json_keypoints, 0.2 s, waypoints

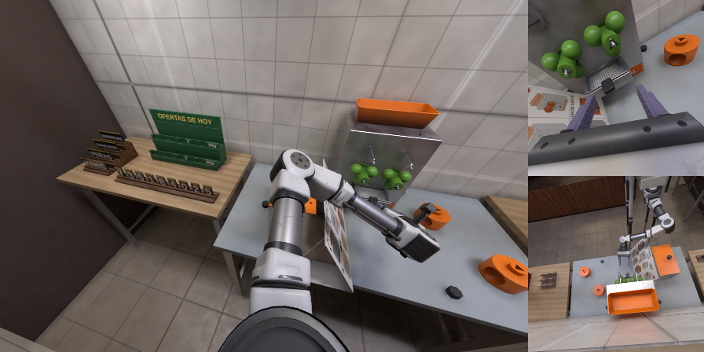R 758 -326 202, 89 -14 -44, -24 -95 -19, 71. Base. Camera 252 21 717, 74 19 -65, 24 -97 0
{"arm": {"points": [652.0, -309.7, 255.1, 769.2, -282.7, 210.3, 747.2, -369.7, 193.3]}, "base": [0.0, 0.0, 0.000]}

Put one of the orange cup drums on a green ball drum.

{"arm": {"points": [646.9, -349.1, 255.6, 750.0, -327.6, 182.2, 724.6, -415.3, 177.9]}}
